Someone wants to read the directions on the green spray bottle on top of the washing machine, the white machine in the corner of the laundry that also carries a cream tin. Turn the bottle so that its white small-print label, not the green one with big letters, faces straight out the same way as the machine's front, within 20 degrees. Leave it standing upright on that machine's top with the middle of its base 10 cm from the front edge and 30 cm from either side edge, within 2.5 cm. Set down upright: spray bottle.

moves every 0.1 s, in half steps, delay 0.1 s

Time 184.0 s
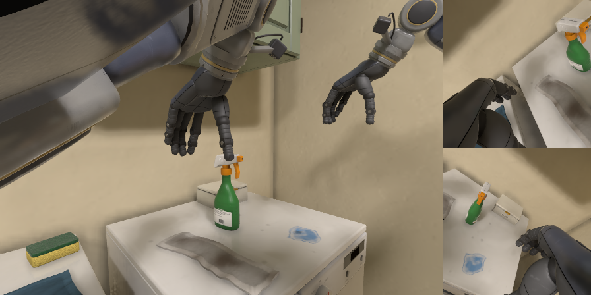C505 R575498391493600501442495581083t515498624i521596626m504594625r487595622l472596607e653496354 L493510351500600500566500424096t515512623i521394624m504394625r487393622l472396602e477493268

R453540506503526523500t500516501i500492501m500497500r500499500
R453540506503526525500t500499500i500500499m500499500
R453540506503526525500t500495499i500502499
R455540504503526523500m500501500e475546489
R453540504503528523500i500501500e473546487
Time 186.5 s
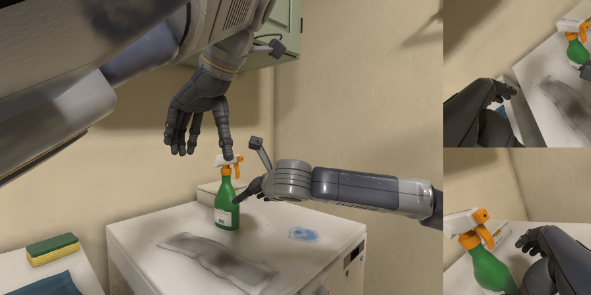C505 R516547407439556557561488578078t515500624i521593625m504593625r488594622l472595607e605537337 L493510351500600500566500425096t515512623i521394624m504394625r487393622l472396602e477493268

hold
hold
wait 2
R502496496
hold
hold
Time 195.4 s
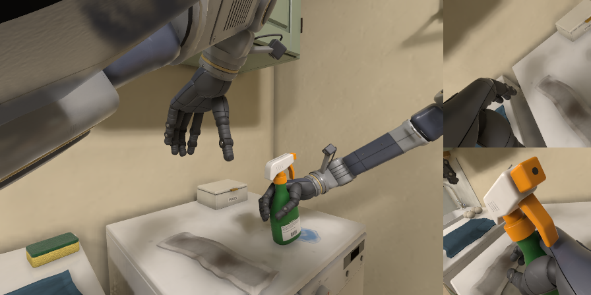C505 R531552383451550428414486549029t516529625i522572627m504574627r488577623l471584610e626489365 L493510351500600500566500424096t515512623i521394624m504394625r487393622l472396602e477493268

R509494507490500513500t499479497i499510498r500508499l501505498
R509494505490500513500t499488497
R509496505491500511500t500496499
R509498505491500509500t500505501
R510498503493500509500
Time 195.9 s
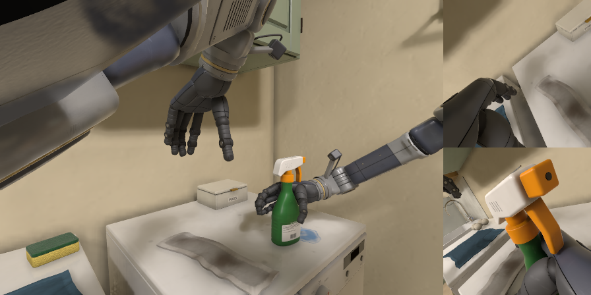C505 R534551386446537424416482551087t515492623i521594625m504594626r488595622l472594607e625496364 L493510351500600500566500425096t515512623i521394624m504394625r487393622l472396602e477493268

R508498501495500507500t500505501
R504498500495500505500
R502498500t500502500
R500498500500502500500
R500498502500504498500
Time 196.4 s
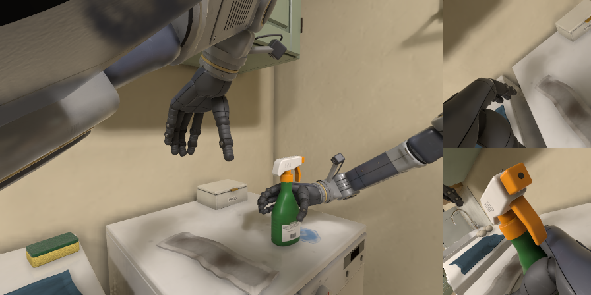C505 R535551387444530422417480552081t515499624i521594625m504594626r488595622l472594607e623501363 L493510351500600500566500425096t515512623i521394624m504394625r487393622l472396602e477493268

R501498504500506496500
R503500504499508496500
R505502507499508496500
R509504511501512494500
R511506511499514492500
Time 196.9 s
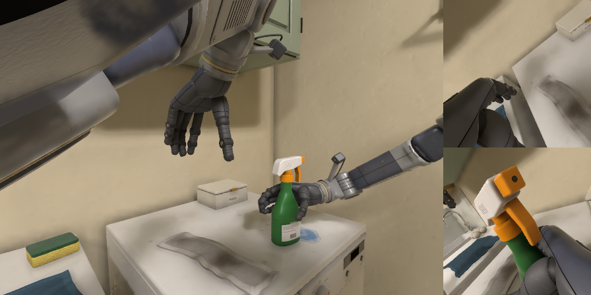C505 R536552389441531426420483557080t515500624i521594625m504594626r488595622l472594607e626499363 L493510351500600500566500425096t515512623i521394624m504394625r487393622l472396602e477493268

R514510514499518490500
R516514514499520490500
R518516514497522490500
R516516514498524488500
R517516512498522488500
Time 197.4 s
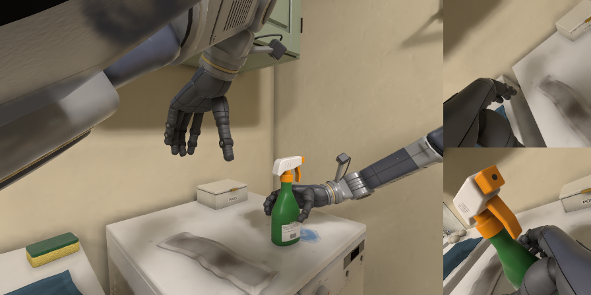C505 R539555394431536436430491570080t515500624i521594625m504594626r488595622l472594607e634497362 L493510351500600500566500425096t515512623i521394624m504394625r487393622l472396602e477493268

R515516508499520490500
R511514505499520490500
R510512503499518492500
R506508501499512494500
R502506498499508494500
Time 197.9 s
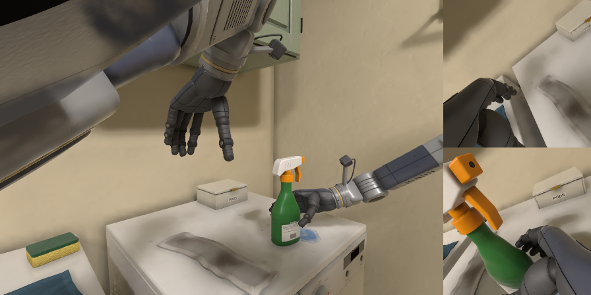C505 R543560398424542450444498583080t515500624i521594625m504594626r488595622l472594607e642495360 L493510351500600500566500425096t515512623i521394624m504394625r487393622l472396602e477493268

R502502498500506496500
hold
hold
R499498496
hold
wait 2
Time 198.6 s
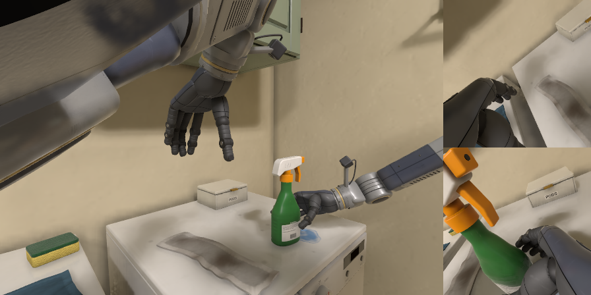C505 R543561398423544453448500585080t515500624i521594625m504594626r488595622l472594607e643495359 L493510351500600500566500425096t515512623i521394624m504394625r487393622l472396602e477493268

R499498496
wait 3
R499498496t500507500i500494500m500496499r500495500l500495502
R497498494500502500500
R495496491500504500500t500506500i500494500m500495500r500495500l500495501
R495496491500504500500t500506500i500494500m500495500r500495500l500496500e500498500
R495498491t500506500i500494500m500495500r500495500l500496500e496500501
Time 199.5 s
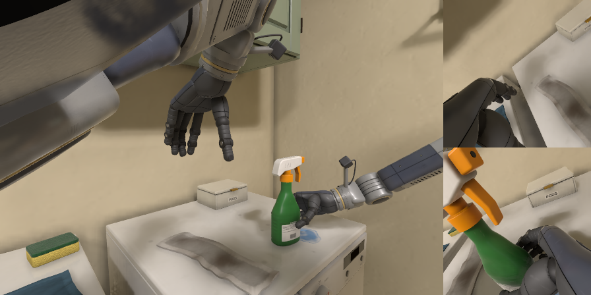C505 R542561397422543455450500586067t515507624i521587625m504589625r488589622l473588609e644495359 L493510351500600500566500425096t515512623i521394624m504394625r487393622l472396602e477493268

R497500494500502500500t500505500i500494500m500495500r500495500l500495500e496504501
Rt500505500i500495500m500495500r500495500l500495500e498502500
R500498496t500504500i500495500m500495500r500495500l500495500
Rt500504500i500495500m500495500r500495500l500495500
Rt500504500i500495500m500495500r500495500l500495500
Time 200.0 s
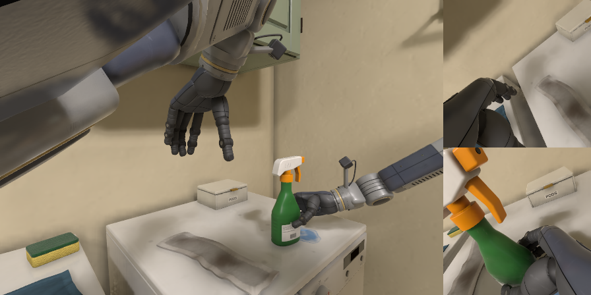C505 R542561397422543455451500587051t515514624i521579625m504581625r488581622l473580609e644495358 L493510351500600500566500425096t515512623i521394624m504394625r487393622l472396602e477493268

Rt500499500i500501500m500495500r500495500l500495500
Ri500501500m500495500r500495500l500495500
Rt500507500i500497500m500499500r500499500l500499500
Rt501521497i500490499m500498499r500499500
Rt502532492i500484497m500495498r500497499
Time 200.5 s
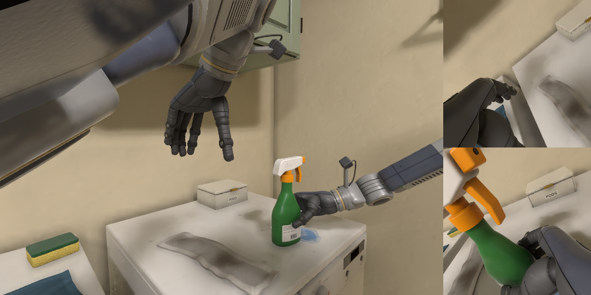C505 R542561397422543455451500587048t515514624i521577625m504577625r488576622l473574609e644495358 L493510351500600500566500425096t515512623i521394624m504394625r487393622l472396602e477493268

Rt503532492i500484497m500493498
Rt503532491i499482496m500490498l500498500
R500496498
R500490498
R500484498
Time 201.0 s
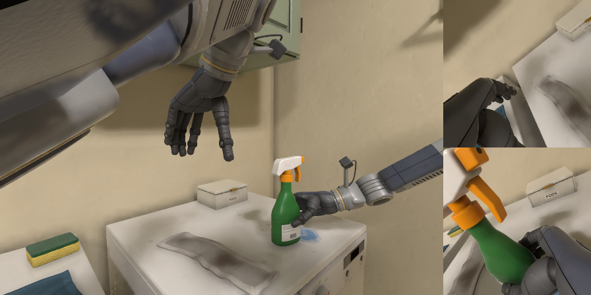C505 R542561397422543456451500587045t515517624i520577625m504577625r487577621l473573609e644495358 L493510351500600500566500425096t515512623i521394624m504394625r487393622l472396602e477493268

R500478498
R500476496
R500482496
hold
R500494498
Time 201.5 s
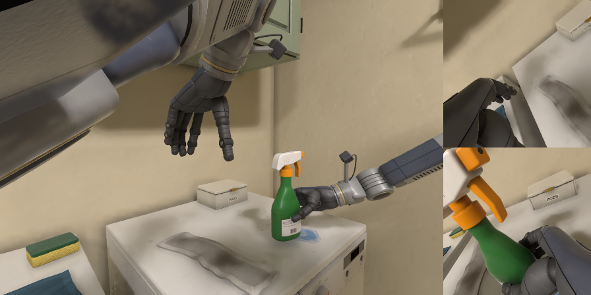C505 R542558397422543456451500587045t515517624i520577625m503577625r487577621l473573609e645493359 L493510351500600500566500425096t515512623i521394624m504394625r487393622l472396602e477493268

hold
hold
R497494494500496500500
R491494489500492500500t502531491l499500500
R484494484502486500500
R478496479502480500500
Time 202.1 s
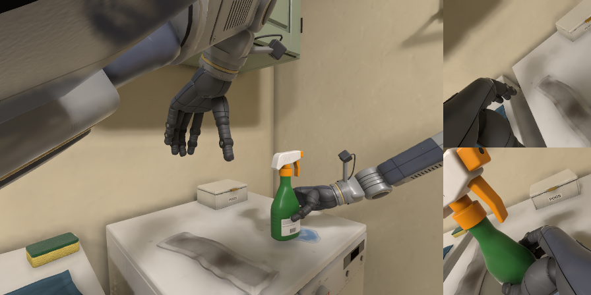C505 R541557396423543453448500586045t515517624i520577625m503577625r487577621l473573609e644492359 L493510351500600500566500425096t515512623i521394624m504394625r487393622l472396602e477493268

R478500479500480500500
R482506480500484500500
R488510484500488500500
R491510489
R495510493500498500500
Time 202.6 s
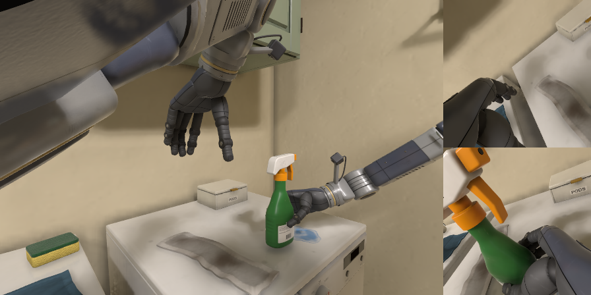C505 R536559391431543441435500576045t514517624i520577625m503577625r487577621l472573609e636492362 L493510351500600500566500425096t515512623i521394624m504394625r487393622l472396602e477493268

R499508496
hold
hold
hold
R500500496t501524495i500486498m501493499r500497500
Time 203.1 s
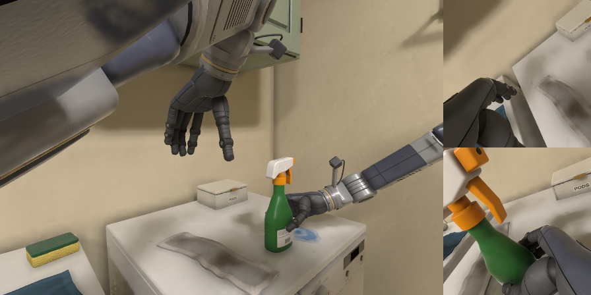C505 R535561390432543441434500575045t515517624i520577625m503577625r487577621l472573609e635494362 L493510351500600500566500425096t515512623i521394624m504394625r487393622l472396602e477493268

R500498496t500508499i500495500m500498500r500499500
Rt500499500i500501500m500501500r500501500l500501500
Rt500498500i500502500m500502500r500502500l500503500
Rt500498500i500503500m500503500r500503500l500504500
Rt500497500i500504500m500504500r500504500l500505500
Rt500488500i500511500m500511500r500511500l500515499
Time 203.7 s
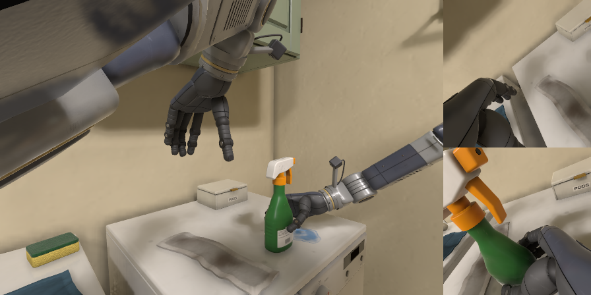C505 R536561390432543441434500576051t514514624i520580626m504580625r487580622l472577609e635494362 L493510351500600500566500425096t515512623i521394624m504394625r487393622l472396602e477493268

R500498498t500486500i500513500m500513500r500514500l500517498
R506494503m500509500r500510500
R515488510t501496500
R529480524
R542470533
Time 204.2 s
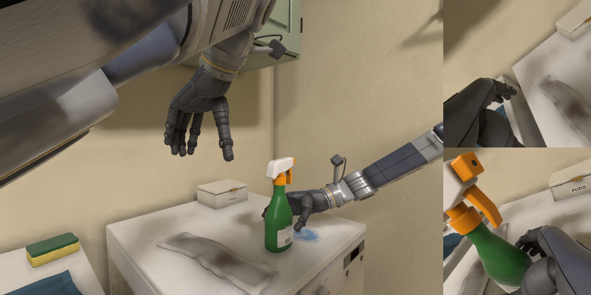C505 R539559393432543441434500575078t515500625i521593626m503593626r487594622l472595607e636492362 L493510351500600500566500425096t515512623i521394624m504394625r487393622l472396602e477493268

R551462543e516486498
R557458545
R555454545
R551456541
R537466529
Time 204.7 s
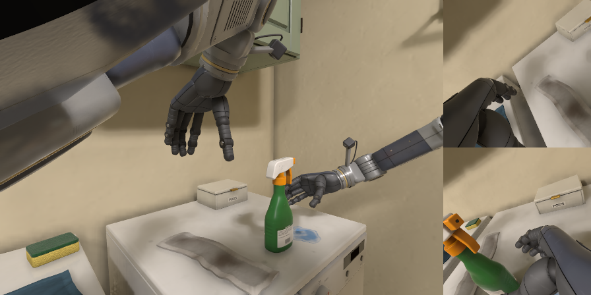C505 R552549405432543441434500576078t515500625i521593626m503593626r487594622l472595607e640487362 L493510351500600500566500424096t515512623i521394624m504394625r487393622l472396602e477493268

R522476517
R509486507
hold
hold
hold
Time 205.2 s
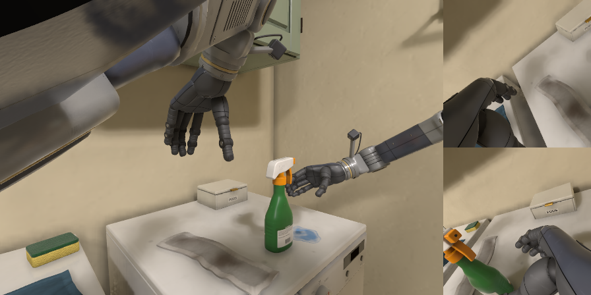C505 R557545409432543441434500575078t515500625i521593626m503593626r487594622l472595607e641485362 L493510351500600500566500425096t515512623i521394624m504394625r487393622l472396602e477493268

R500498496
hold
hold
hold
hold
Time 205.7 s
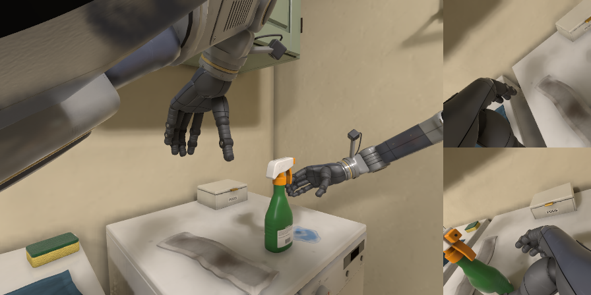C505 R557545409432543441434500575078t515500625i521593626m503593626r487594622l472595607e641485362 L493510351500600500566500425096t515512623i521394624m504394625r487393622l472396602e477493268

done
